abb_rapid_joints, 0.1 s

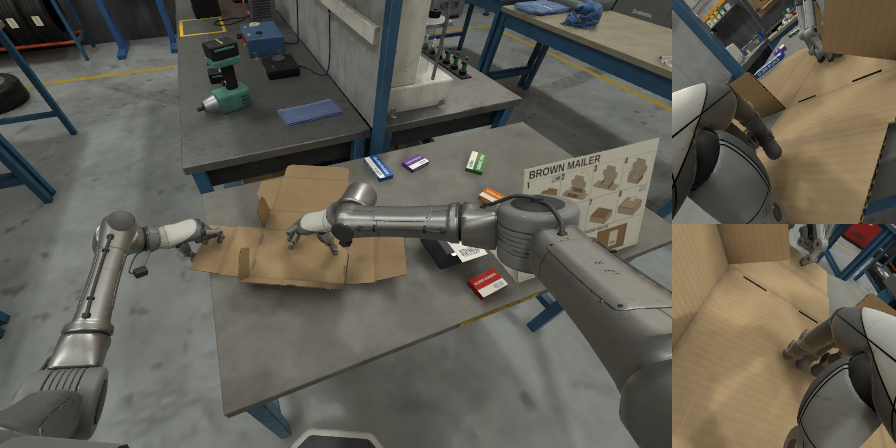R joints 64 22 -86 79 74 -31 -8, 622 100 15, 2 3 -100, 20 98 3, 104, tips 8 -13 132, 25 113 135, 7 113 135, -12 113 131. L joints 13 29 11 81 78 -72 -68, 614 390 5, 25 -28 -93, -55 75 -37, 28, tips 15 -20 123, 16 -82 123, 7 -47 80, -11 -44 71. Torso joints 803. Base. Head 3 49. Camera 129 6 699, 65 4 -76, 6 -100 0
T_ROB_R: MoveAbsJ [63.9,21.6,-86.1,79.3,73.6,-31.4,-8.1], vmax, fine, tool0;
T_ROB_R: g_MoveTo 103.7;
T_ROB_R: Set_thumb [8.5,-12.6,131.7];
T_ROB_R: Set_index [24.6,112.8,134.7];
T_ROB_R: Set_middle [6.6,112.9,134.7];
T_ROB_R: Set_ring [-11.5,113.3,131.2];
T_ROB_L: MoveAbsJ [13.3,29.0,11.1,81.3,78.3,-72.1,-67.9], vmax, fine, tool0;
T_ROB_L: g_MoveTo 28.5;
T_ROB_L: Set_thumb [14.6,-19.6,122.6];
T_ROB_L: Set_index [16.5,-81.7,123.2];
T_ROB_L: Set_middle [6.7,-47.0,79.9];
T_ROB_L: Set_ring [-10.7,-43.5,71.3];
Set_torso [803.2];
Set_base [0.0,0.0,0.0];
Set_head [3.4,49.1];

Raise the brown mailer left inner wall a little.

T_ROB_R: MoveAbsJ [63.6,20.9,-86.4,77.5,75.8,-31.4,-10.5], vmax, fine, tool0;
T_ROB_R: g_MoveTo 94.3;
T_ROB_R: Set_thumb [9.7,-5.3,133.5];
T_ROB_R: Set_index [25.0,112.5,134.7];
T_ROB_R: Set_middle [5.5,105.9,136.7];
T_ROB_R: Set_ring [-11.6,113.2,131.2];
T_ROB_L: MoveAbsJ [13.4,29.1,11.0,81.4,78.2,-72.2,-67.5], vmax, fine, tool0;
T_ROB_L: g_MoveTo 28.1;
T_ROB_L: Set_thumb [14.6,-19.8,122.1];
T_ROB_L: Set_index [16.2,-81.7,123.2];
T_ROB_L: Set_middle [6.7,-47.0,80.0];
T_ROB_L: Set_ring [-10.7,-43.5,71.4];
Set_torso [802.3];
Set_base [0.0,-0.1,0.0];
